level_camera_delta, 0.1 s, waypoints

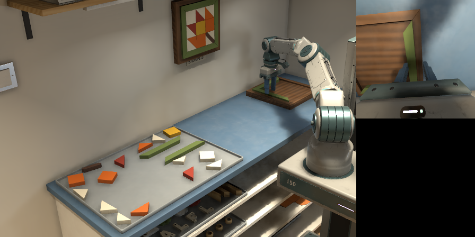R 402 856 2003, 2 100 -1, -72 0 -69, 40. Base. Camera 918, -2 44 90, 100 5 0

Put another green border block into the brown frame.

R440490440500487501500 B500500500
